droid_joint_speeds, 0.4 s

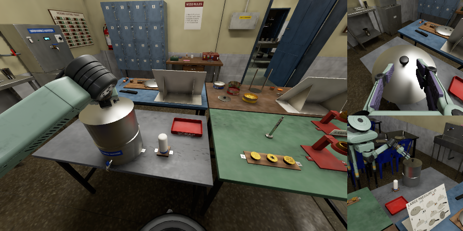R joints -96 101 53 126 108 89 -61, 657 269 376, 68 43 -59, 52 -85 -1, 54. Torso joints 585. Base. Camera 243 -1 608, 79 -1 -61, -2 -100 0

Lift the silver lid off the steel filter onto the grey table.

[0.00, 0.00, 0.01, -0.01, 0.02, -0.01, -0.01, 0.55, 0.000, 0.000, 0.000, 0.000]
